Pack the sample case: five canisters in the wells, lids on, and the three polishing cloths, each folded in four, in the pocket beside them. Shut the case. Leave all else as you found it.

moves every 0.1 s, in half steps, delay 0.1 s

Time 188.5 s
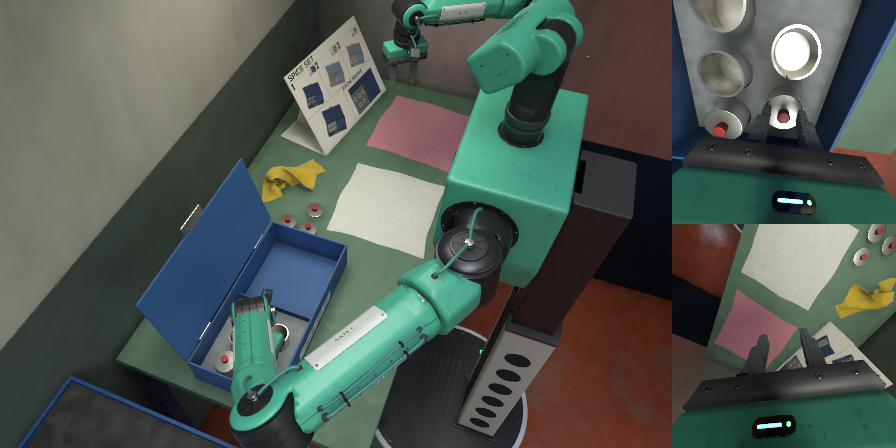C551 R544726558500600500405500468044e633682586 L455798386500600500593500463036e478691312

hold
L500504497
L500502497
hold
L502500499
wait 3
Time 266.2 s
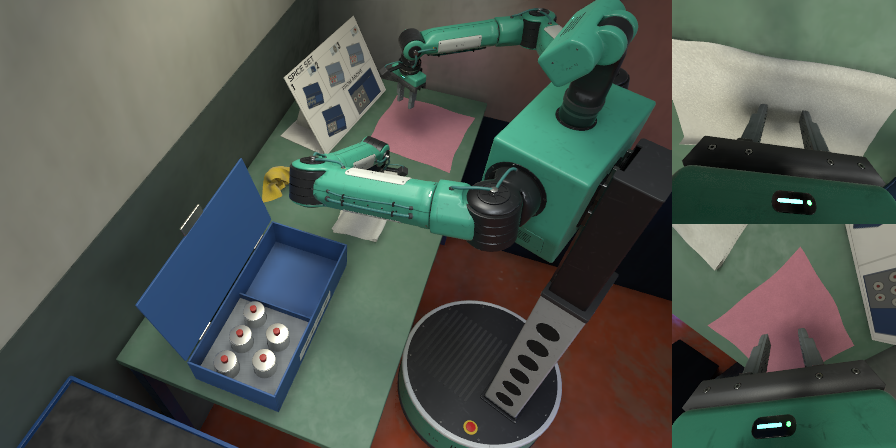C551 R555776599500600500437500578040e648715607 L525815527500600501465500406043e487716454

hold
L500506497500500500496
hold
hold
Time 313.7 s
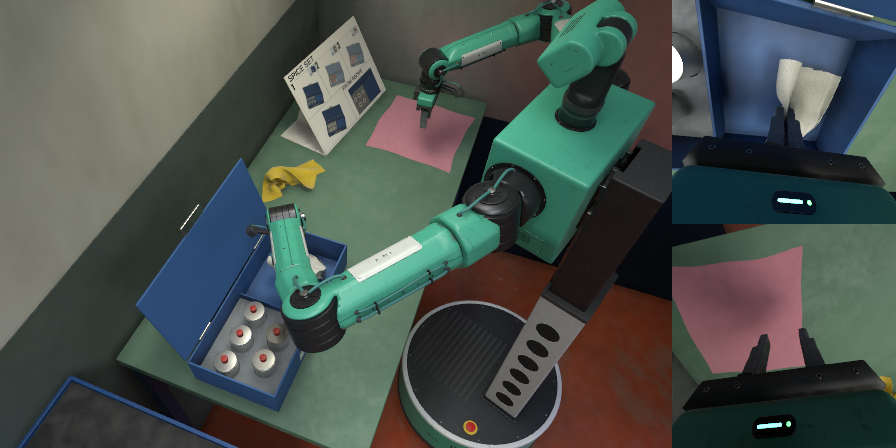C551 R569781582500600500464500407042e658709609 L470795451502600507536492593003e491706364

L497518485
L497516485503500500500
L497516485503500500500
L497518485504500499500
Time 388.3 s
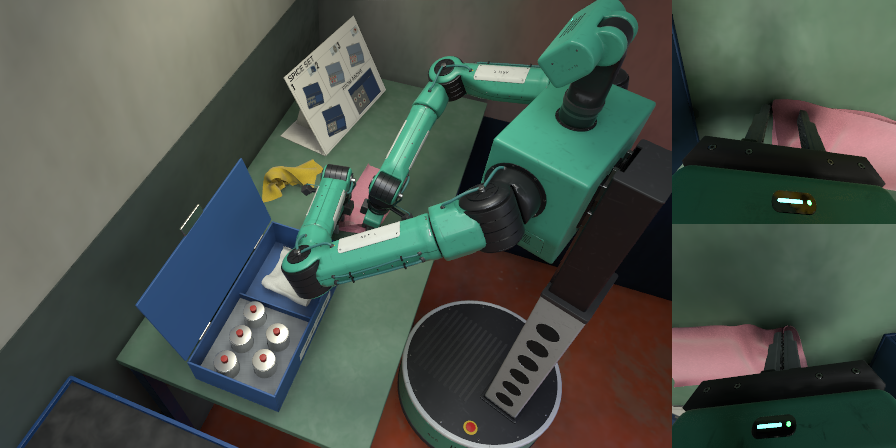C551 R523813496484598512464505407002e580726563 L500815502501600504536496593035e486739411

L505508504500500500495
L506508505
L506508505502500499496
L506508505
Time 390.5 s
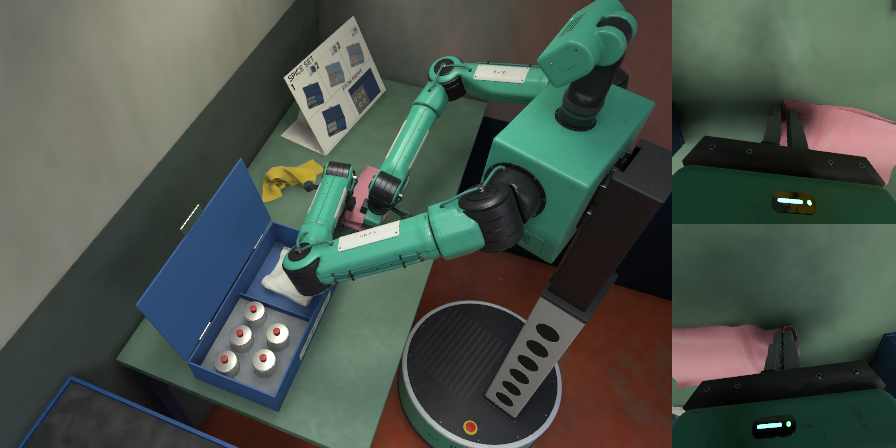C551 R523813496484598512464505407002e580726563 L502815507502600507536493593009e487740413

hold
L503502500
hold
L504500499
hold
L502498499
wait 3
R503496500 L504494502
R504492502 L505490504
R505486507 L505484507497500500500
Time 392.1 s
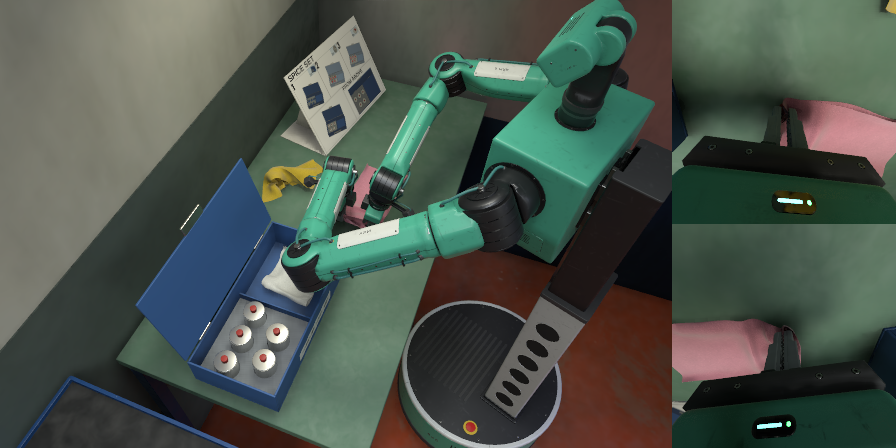C551 R524810497484598512464505407002e580723565 L502811508503600505536494593009e486739415

R505490504 L503486505
hold
hold
hold
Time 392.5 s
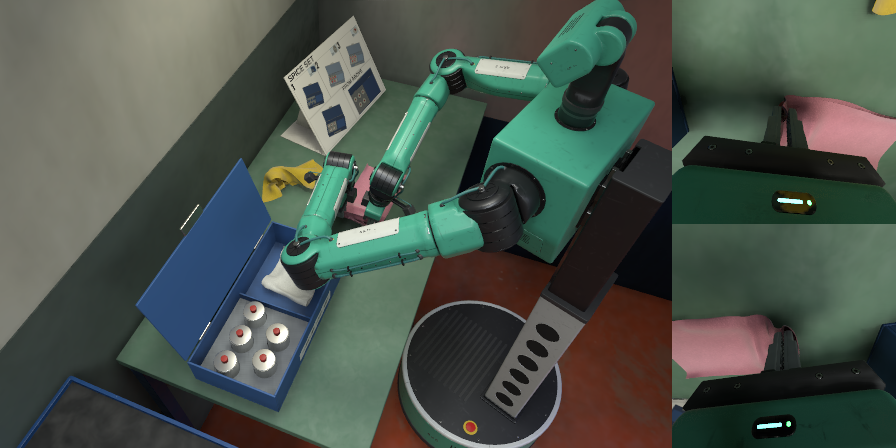C551 R524808498485598511464505407002e581722566 L503808509502600505536494593009e486738416

R505492504 L505492504498500501500
R507484510498500501500 L509484509496500501500
R510476517497500502500 L512476516496500501500
R514470520496500501500 L513470522497500502500
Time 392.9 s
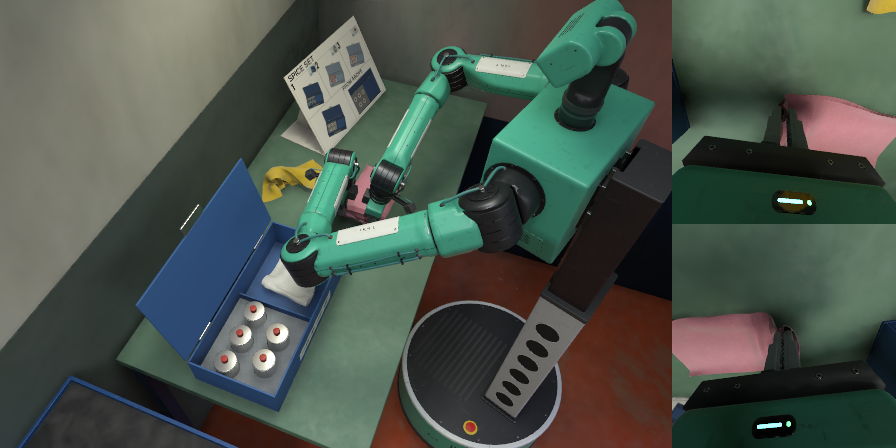C551 R525806500485598511464504407002e581721567 L503806510502600503536496593009e485738418

R515466521494500502500 L515466524495500503500
R515466524494500502500 L515468524494500502500
R516472530494500502500 L516472530494500502500
R520474535494500502500 L517472534492500503500
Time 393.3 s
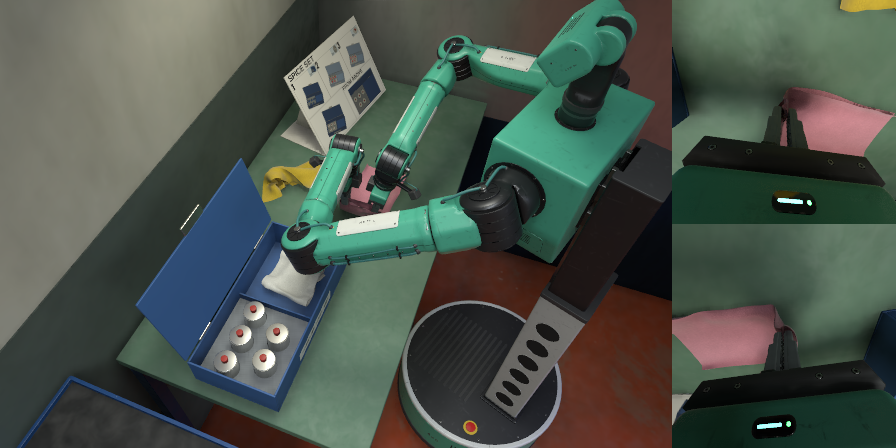C551 R527799505483598507464500407002e586717574 L506800515501600500536500593009e485736425

R521476539492500503500 L519476538492500503500
R522478541492500503500 L522476541493500505500
R522478541492500503500 L521476544493500505500
R521478539492500503500 L521478539492500503500
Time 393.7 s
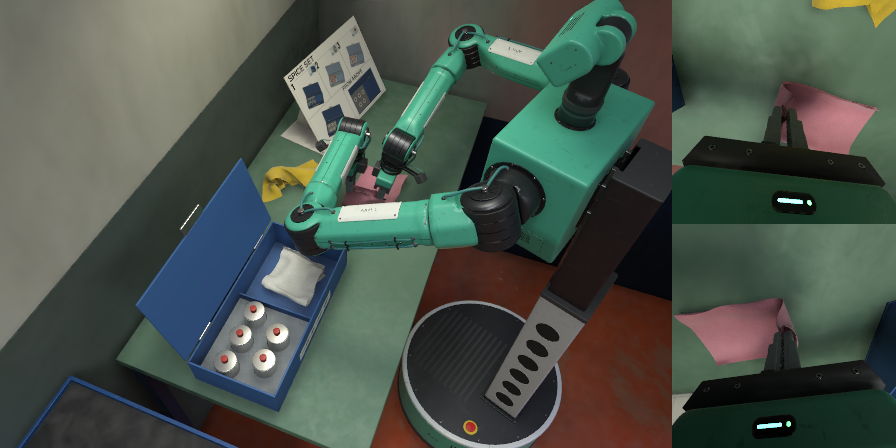C551 R531795512481598502464495407002e594714584 L509795523499600495536505593009e486735436

R516482530494500502500 L516482530494500502500
R512486521497500502500 L512488521497500502500
L507494510
L502496503
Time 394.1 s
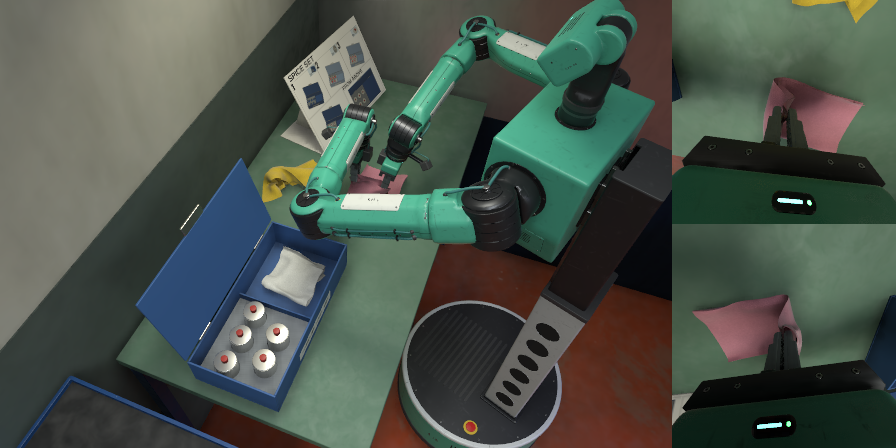C551 R534791520480598498464490407002e602711590 L513792530497599490536510593009e489733446

hold
hold
hold
R503498500
R504498502498500501500 L503498500
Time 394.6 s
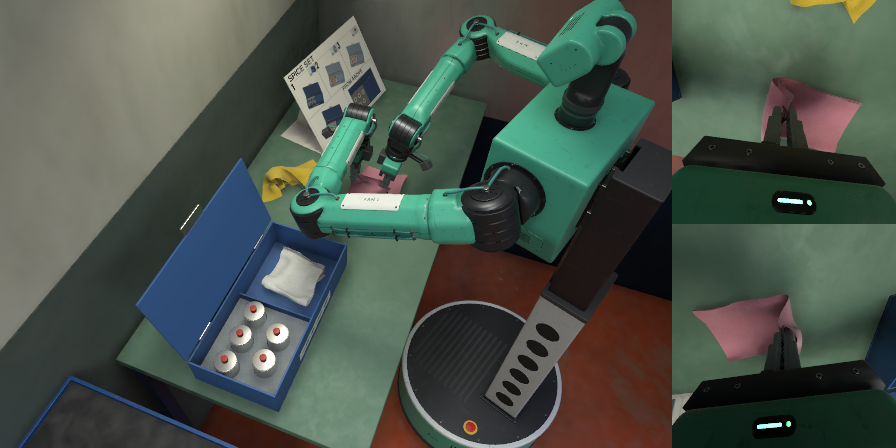C551 R534791520479598498464490407002e603711591 L513791531497599490536510593009e489733447

R507500507496500501500 L507500507497500502500
R514504517496500501500 L512504516494500502500
R521508529492500503500 L519506531492500503500
R525510536490500503500 L524508537491500504500
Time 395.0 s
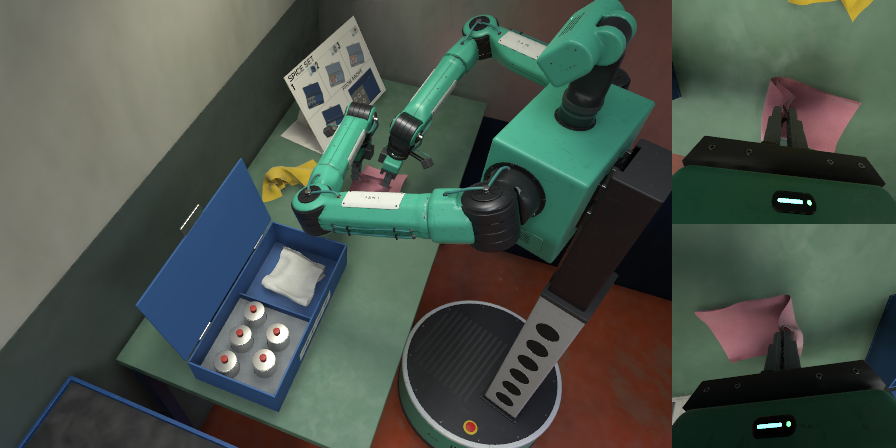C551 R535791521479598496464489407002e606712592 L514792532496599489536512592009e490733450

R528510539488500504500 L526510540489500505500
R527512538489500505500 L524512537489500505500
R522516534491500504500 L519516533491500504500
R517520527490500503500 L514518530491500504500
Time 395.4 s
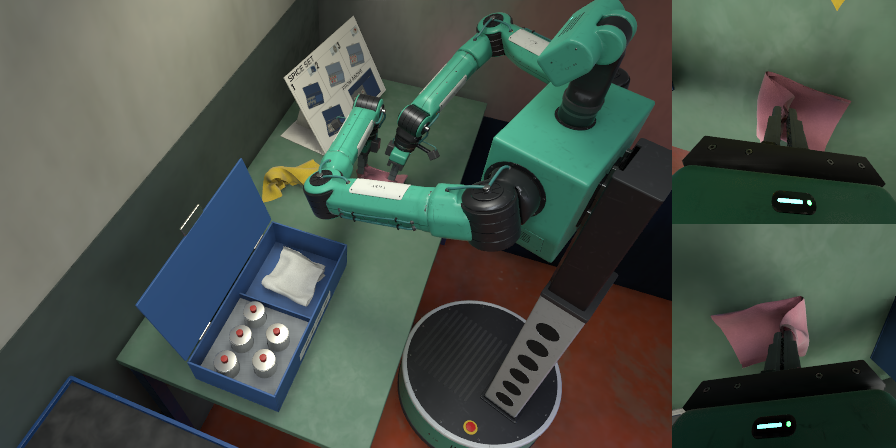C551 R541794530476596488465480409002e618714599 L519795541493598480536521591009e497733463

R513522525488500504500 L511522526491500504500
R513522525489500505500 L511522526492500506500
R513522525489500505500 L513522525490500507500
R513522525489500505500 L512522524489500505500
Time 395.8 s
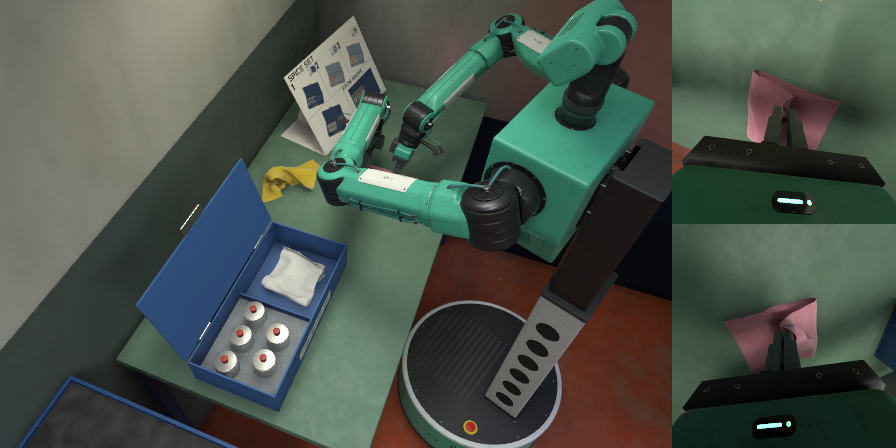C551 R543799537473594480466471411002e628717602 L521800548490596472535529589009e504734473

R513524525490500503500e532510507 L510522525491500504500
R509520523491500504500e525508504 L509520523491500504500
R507518517491500504500 L507518517493500505500
R508518511492500503500 L506516513495500503500
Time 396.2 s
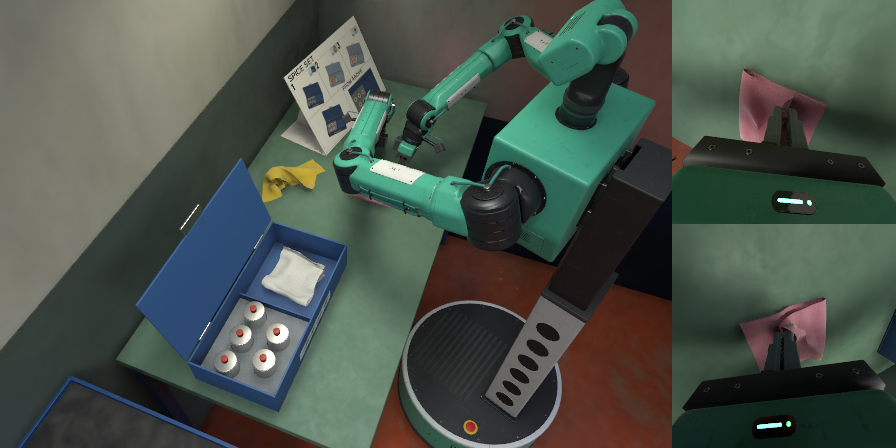C551 R546804543471591472467463413002e636720604 L524805553487592464533538586009e514735483

R505516511494500502500 L505514511495500503500
R505514511494500502500 L505514511492500503500
R508516511492502503500 L504516512492502503500
R506516513493502505500 L505514511495500503500
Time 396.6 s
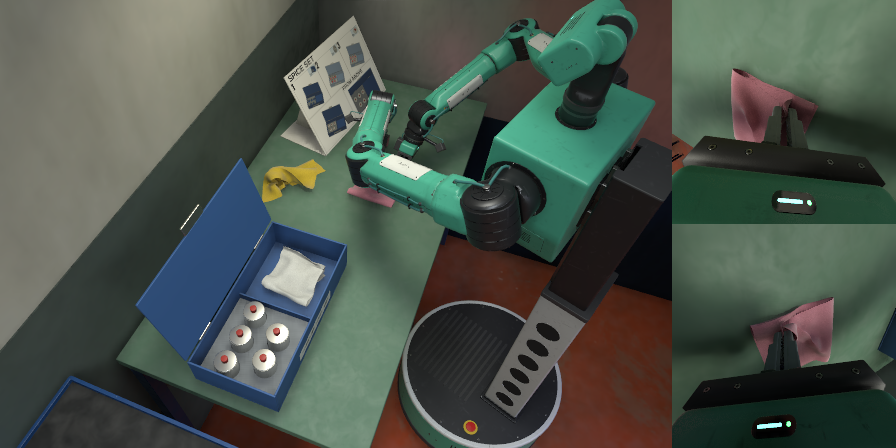C551 R547808546469589467468458415002e640722604 L525809557485590459532543584009e522736489

R506510508495500503500 L506510508497500502500
R502506503 L504506502498500501495
L502502499
R500500497500500500500
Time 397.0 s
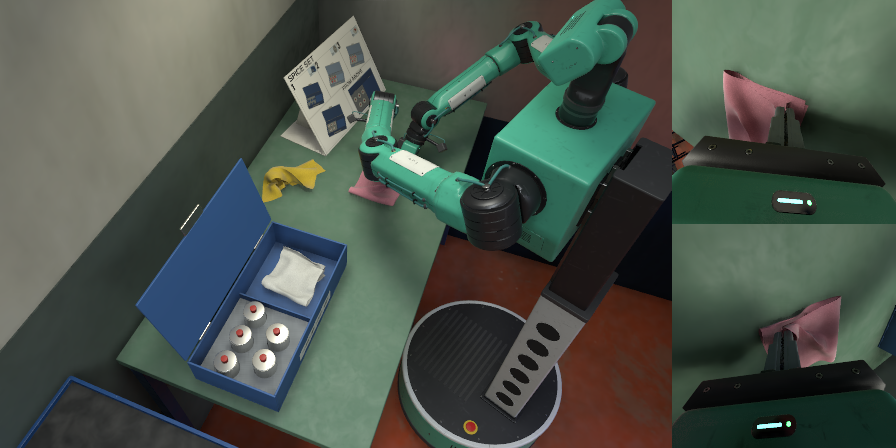C551 R548811549467587464468454417002e644724604 L526812559484588456532547582002e529736494

R500498497
hold
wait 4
R499498496 L498498494
R500498493
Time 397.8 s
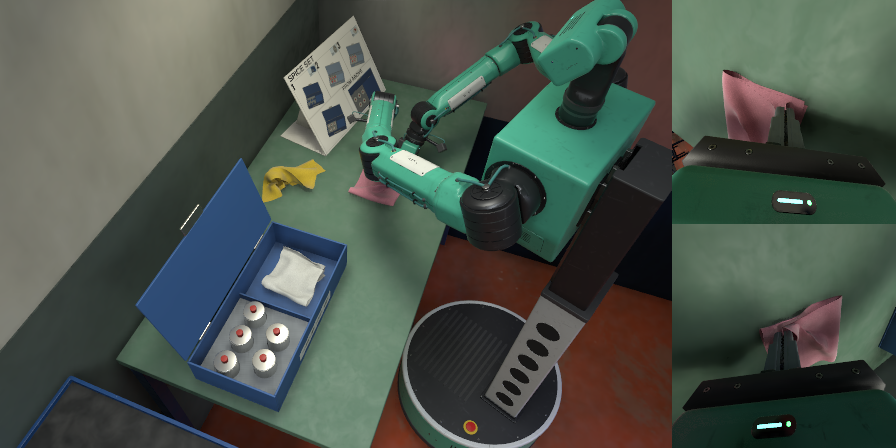C551 R548812549467587464468453417002e644724604 L526812559484588456532547582002e529736494

hold
L501498494
R500498497
hold
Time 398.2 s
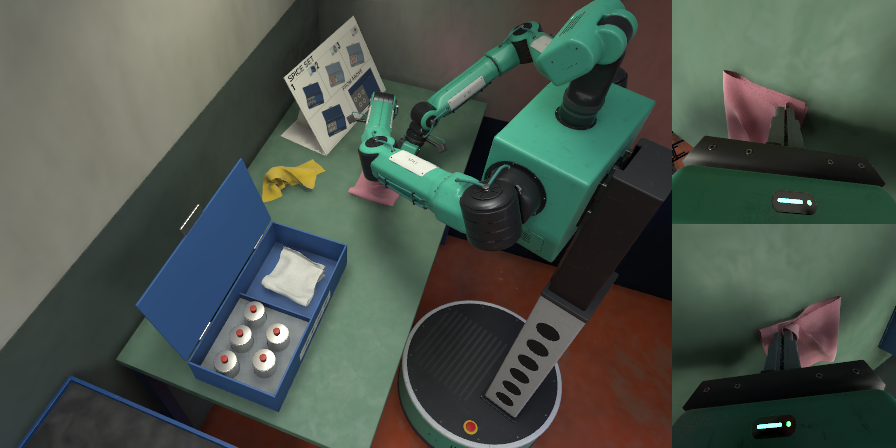C551 R548812548467587464468453417002e643724604 L526812559484588456532547583002e528736494

R500498497500500500518 L500498497500500500518
hold
R500498500502500499500 L502496499
R501498502 L503496500503500500500
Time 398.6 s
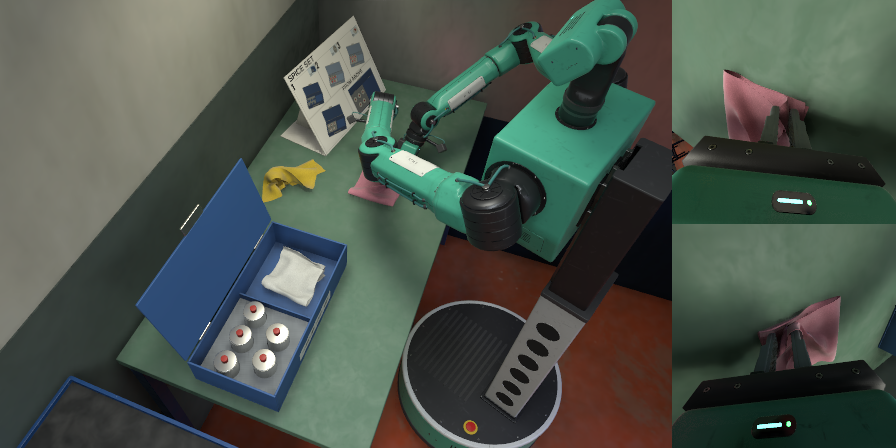C551 R548812548467587464468453418020e644724604 L526812559484588456532547582020e529736494

R501496502502500499500 L501496502504500499500
R504498502503500498500 L501498502
R504498502506500498500 L504498502503502498500
R502498503508500497500 L505498504509502496500
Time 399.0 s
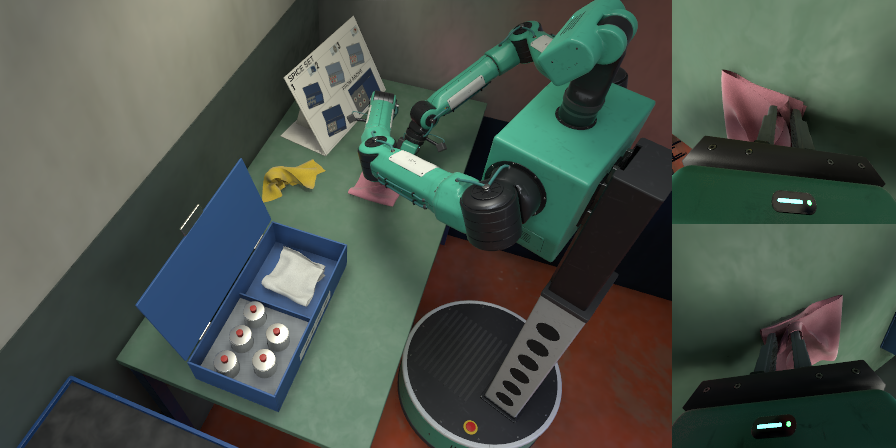C551 R548811549468588465467455417020e643724604 L526812560484589458532545583020e528736494

R503500505514500495500 L503500505515500494500
R506502508523500491500 L504502509523500491500
R506502513527500490500 L505502511527500490500
R506500515527500490500 L508502514526500489500
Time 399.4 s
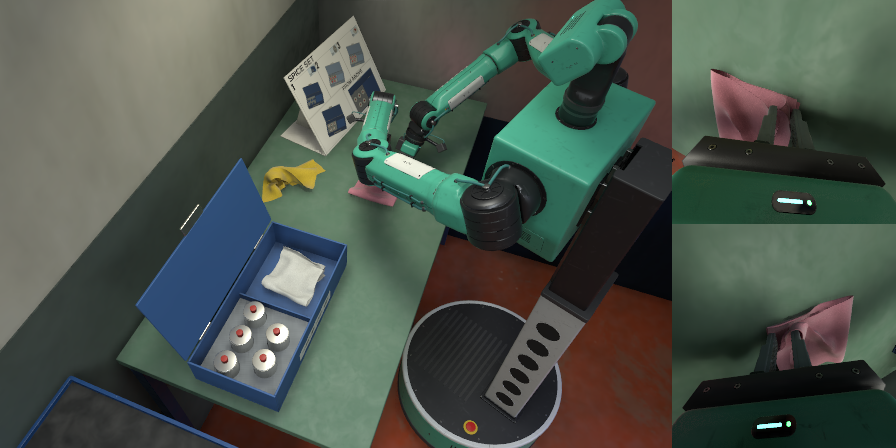C551 R549812551470591472466463414020e640722604 L527812561487593465534537586020e523737490

R508500519523500491500 L510500517524500488500
R509500520519500492500e476484497 L509500520519500492500
R511500522517500493500 L511500522517498496500
R511500522515500494500 L511498522515500494500
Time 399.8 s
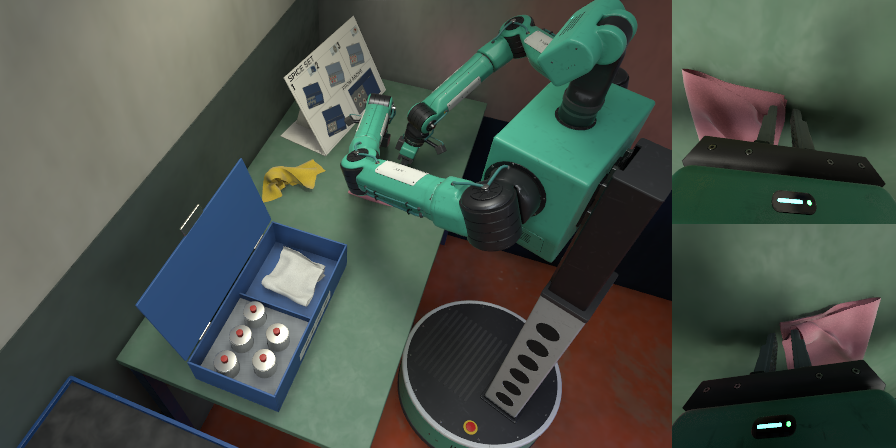C551 R551812556478597491464484408020e635718604 L528813566495599485536516592020e518739485

R511494519514500495500 L509492520515500494500
R508480514511498495500 L508478514511500495500
R505466511509498496500 L506464508509500496500
R505456507508500497500 L503452505508500497500
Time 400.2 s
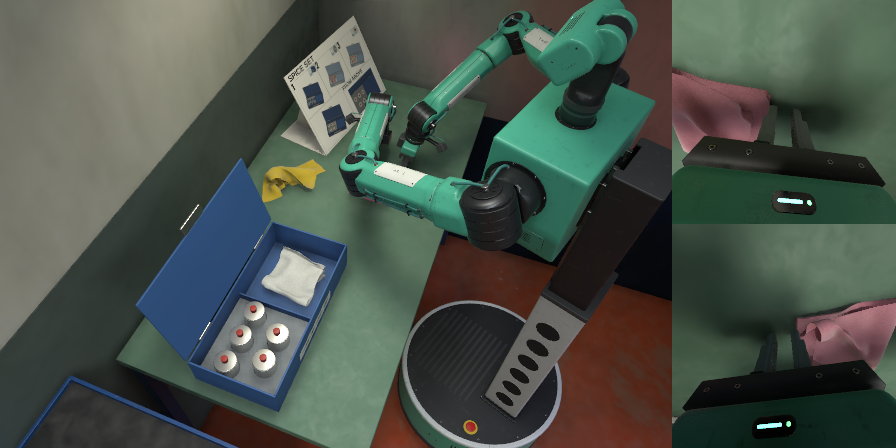C551 R553811560482598501464494407020e634715604 L531811571499600494536506593020e517739484

R502452503508500497500 L502450503506500498500
R501460502 L501460502504500499500
R500472500503500498500 L502472499
R502486499 L502486499
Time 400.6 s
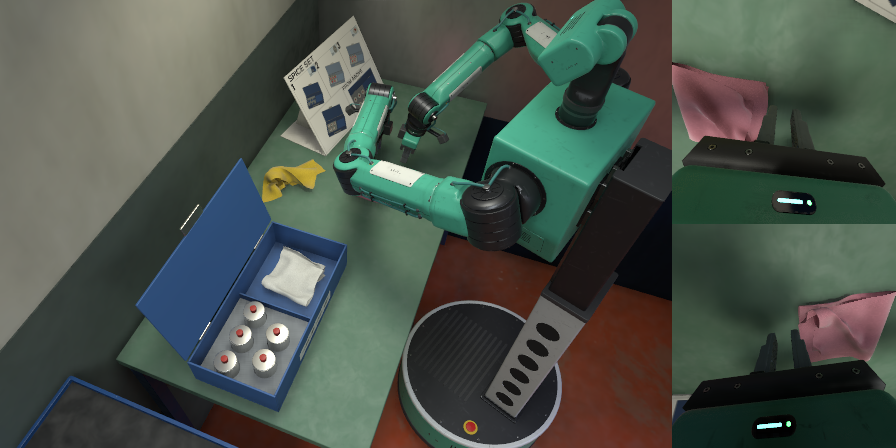C551 R553803562483598506464499407020e635710605 L531802572500600499536501593020e513735482

hold
L500498497
hold
R502498496 L500498497502500499480
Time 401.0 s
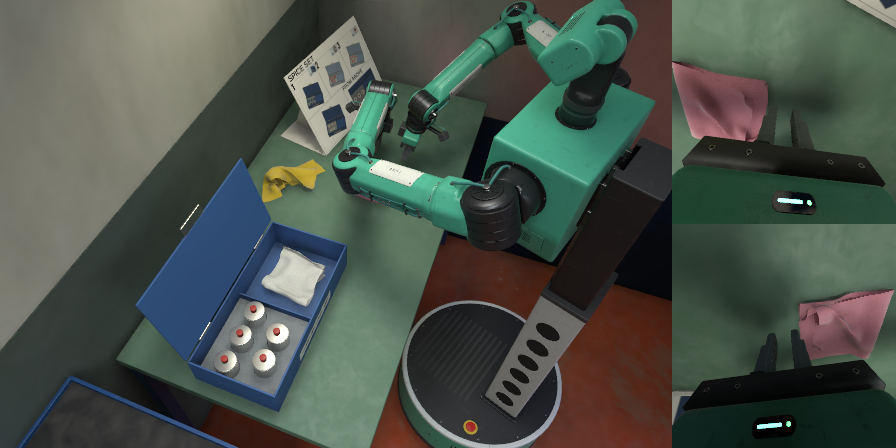C551 R553800562484599506464500407020e634709605 L531800573500600499536501593020e513735482

R506494498500502500500
R516490501499504498500 L500498493
R527484503497506495500 L501500484
R535480505495508493500 L501506474
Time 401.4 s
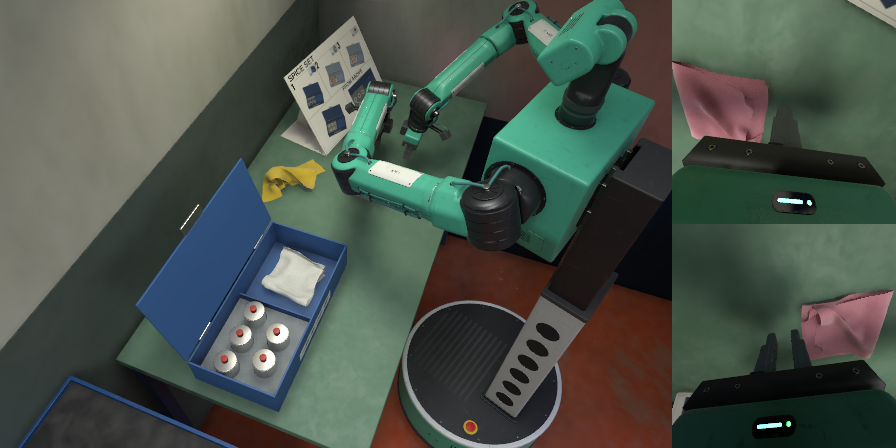C551 R556799563485599506462500407020e636708606 L531800572501600500536500593000e512735482

R539476507497508492500 L501510463
R541472513497510492500 L501512453
R535468522496514491500 L500512448
R526466533496518491500 L500514448
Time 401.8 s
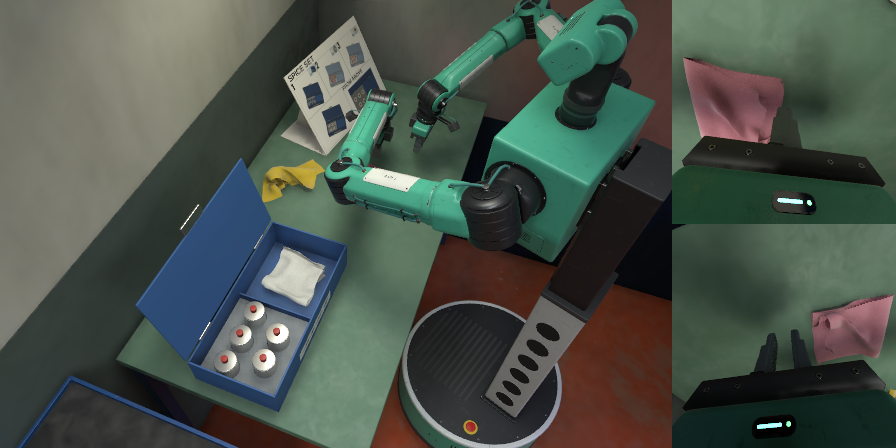C551 R564794566491600504455499411020e643705608 L531803564500600500536500593000e508737476

R520464542495522493500 L501514453
R516460550495524493500e530474504 L500516456498500501500e490508485
R512460548497522492500 L500520466e491512477
R509466540498518494500 L501522474
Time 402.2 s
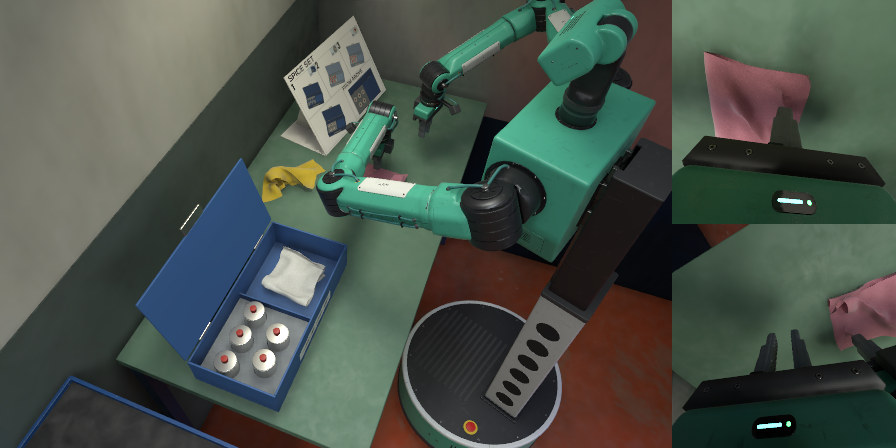C551 R568786576497600501441499419020e651700609 L531806555500600499536501593000e503740468

R508476529498514494500 L499524478
R504484517498508497500 L500520483
R502492506500504500500 L501516487
L500512493
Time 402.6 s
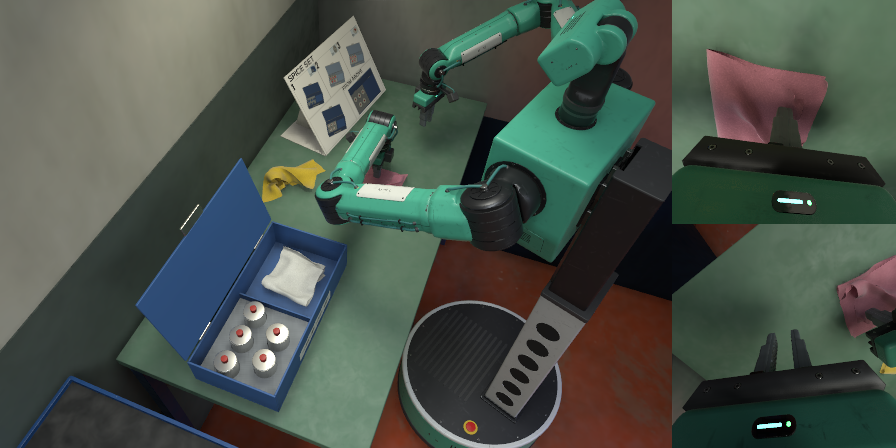C551 R570781582500600500434500425020e655698609 L531812551500600500536500593000e502743464

L499510496
L500508497
L500506497
hold
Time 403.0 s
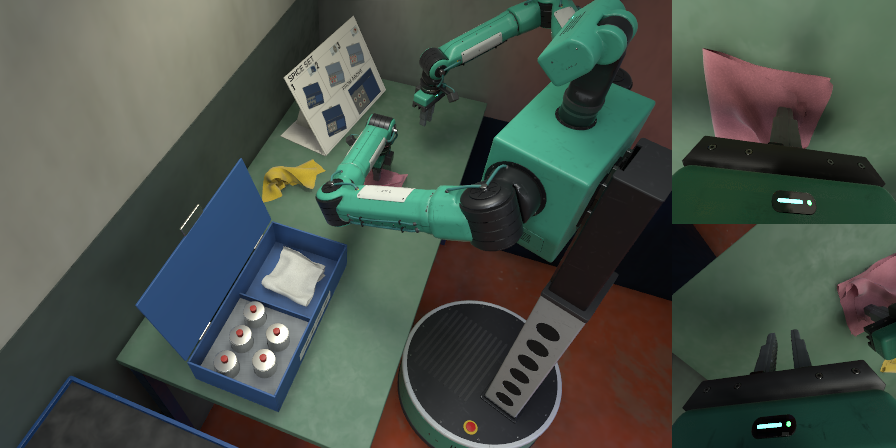C551 R570781582500600500434500425020e655698609 L531814551500600499536501593000e503744464

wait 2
L498500501
L495500503
L495500506
L494500509
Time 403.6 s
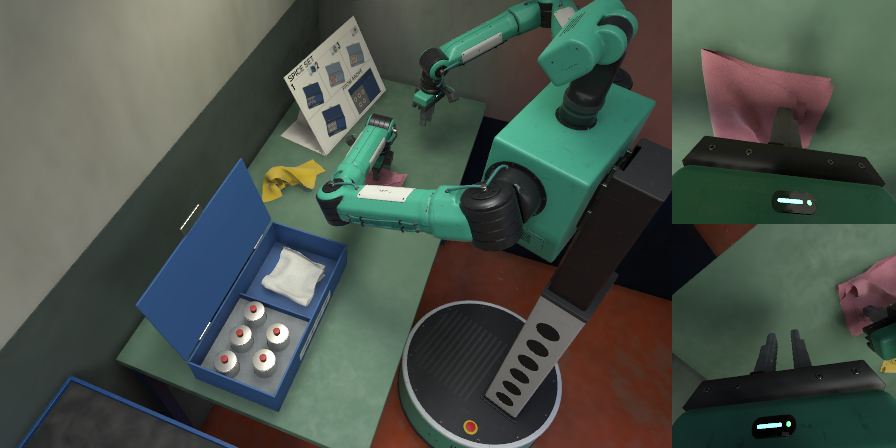C551 R570781582500600500434500425020e655698609 L531814551500600499536501593000e503744464

L494500509
L494500509
L494500509
L494500509
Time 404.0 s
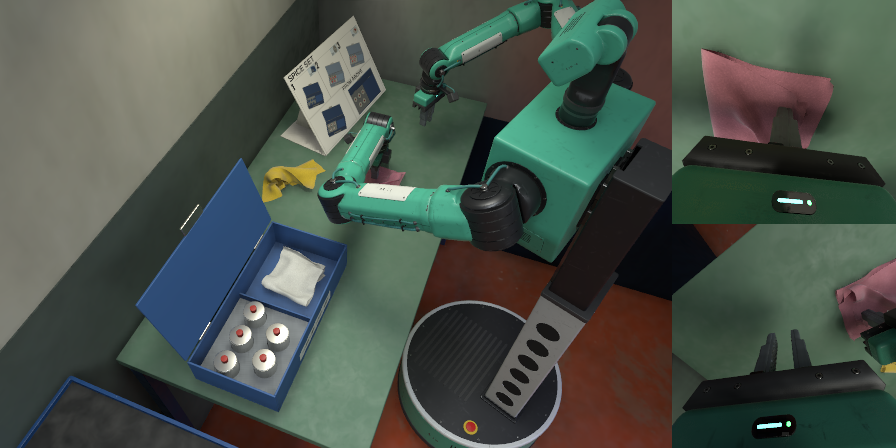C551 R570781582500600500434500425020e655698609 L530814553500600499536501593000e504743466

L494500509
L494500509
L494500509
L494498509
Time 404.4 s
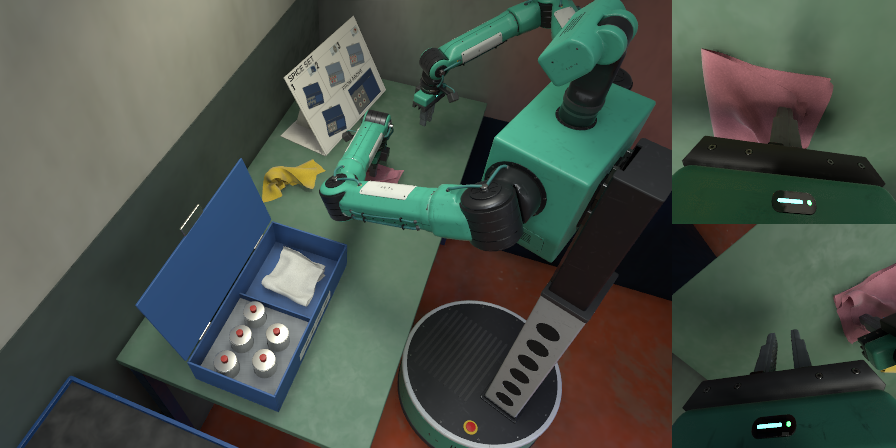C551 R570781582500600500434500425020e655698609 L528814556500600499536501593000e505743468

L494496509
L496492508
L498484504
L500476497503500500540
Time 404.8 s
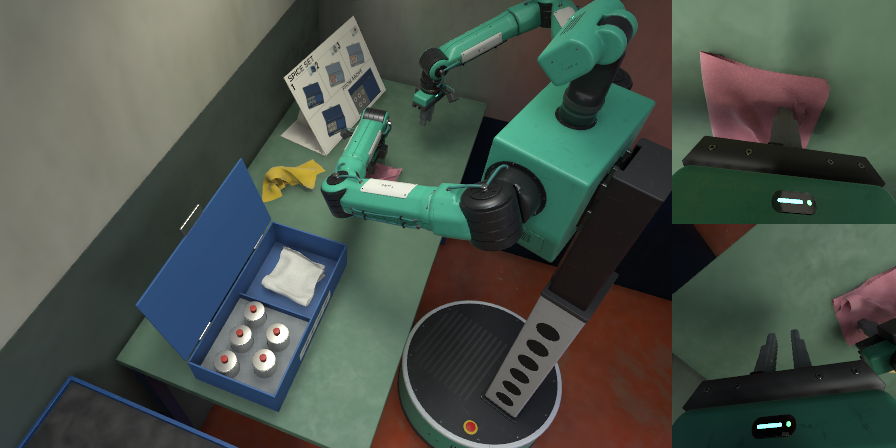C551 R570781582500600500434500425020e655698609 L527814558500600499536501593000e506742469

L500470486503500500540
L497468475500500500536
L495466462
L494464450
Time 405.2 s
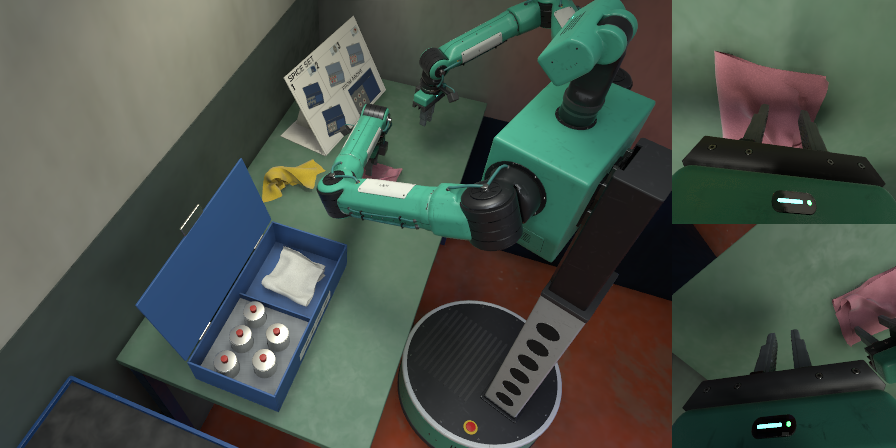C551 R570781582500600500434500425020e655698609 L527808556500600500536500593046e503740467

L495464445
L495464445
L495470452
L496478463
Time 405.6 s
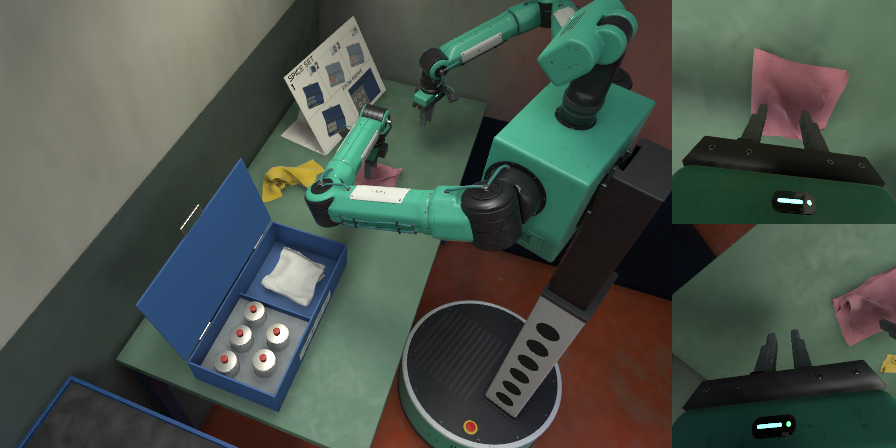C551 R570781582500600500434500425020e655698609 L525801545499600500536500593046e496738457

L499486481
L500494493
hold
hold
